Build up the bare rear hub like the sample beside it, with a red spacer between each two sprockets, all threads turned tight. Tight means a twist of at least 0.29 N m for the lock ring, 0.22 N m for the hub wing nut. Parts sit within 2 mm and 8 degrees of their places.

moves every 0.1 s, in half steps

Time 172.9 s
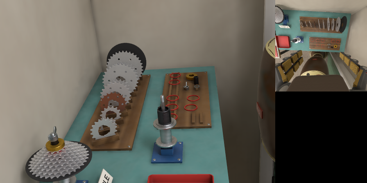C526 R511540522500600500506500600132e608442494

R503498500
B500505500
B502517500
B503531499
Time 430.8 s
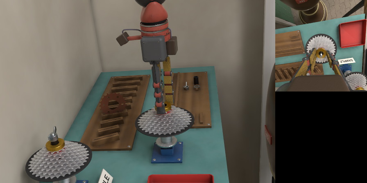C526 R502609455500600500473500404039e574465458

hold
hold
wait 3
R501504502
R501498502500500500510
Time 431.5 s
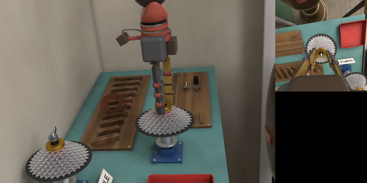C526 R502609455500600500474500403039e575465458

R501498502500500500507
hold
hold
hold
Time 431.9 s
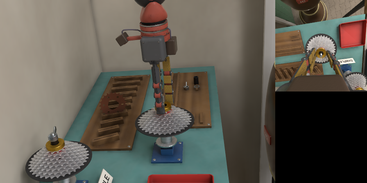C526 R501609455500600500474500403046e575465458

R504496502
hold
R504494502
R501490502500506500500
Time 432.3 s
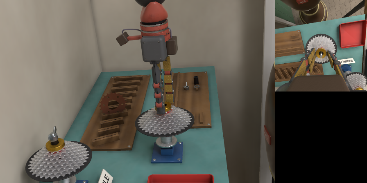C526 R502608455500600500474500403046e575465458

R501492502500540500500
R501496502500576500500
R502498503500592500500
R501496502501596502500
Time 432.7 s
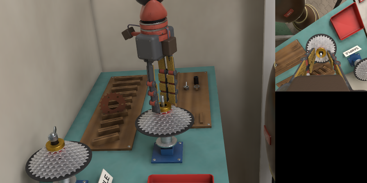C526 R502608455500600500433500426046e575464458

R503498500501596502500
R504498502500596500500
R504498502500596500500
R501498502500596500500
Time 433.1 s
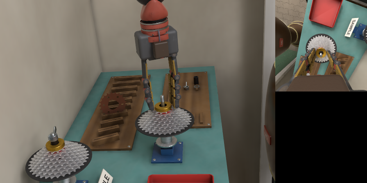C526 R502608455500600500402500481046e576464458

R501498502500596500500
R501496502500596500500
R504496502500596500500
R504496502500590500500
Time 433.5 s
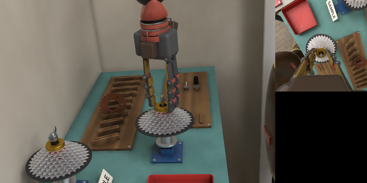C526 R502608455500600500419500559046e575464458

R501498502500556500500
hold
R501498502500502500500
R502496503500500500460
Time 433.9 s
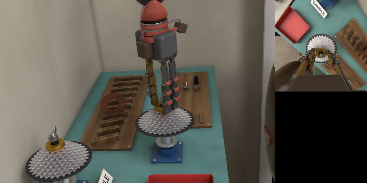C526 R502608455500600500437500578046e575464458

R502496503500500500460
R501496502500500500460
hold
hold
R504498502500498500460
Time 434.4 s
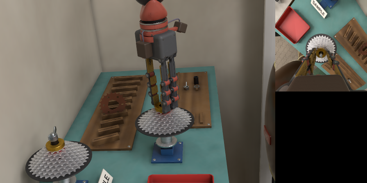C526 R502608455500600500437500578040e575464458

R502498503500498500490
R502498503500500500490
R502498503500500500490e504508499
Re501508502
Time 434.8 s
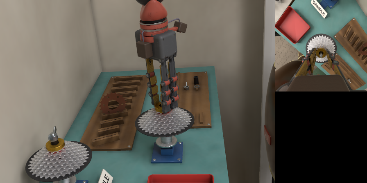C526 R502608455500600500437500577039e575464458

R502498503500494500500
R502498503498460501500
R502498503498422501500
R502498503500404500500
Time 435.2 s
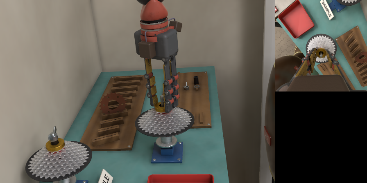C526 R502608455500600500417500556039e576465458

R502498503500402500500
R502498503500402500500
R502498503500402500500
R502498503500402500500
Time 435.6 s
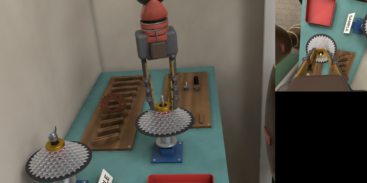C526 R502608455500600500401500485039e576464458

R502498503500402500500
R501498502500402500500
R501498502500404500500
R501498502498404501500
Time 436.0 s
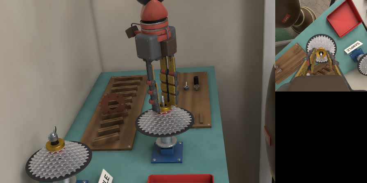C526 R502607455500600500436500423039e576464458

R500498503498408501500
R500498503498442501500
hold
hold
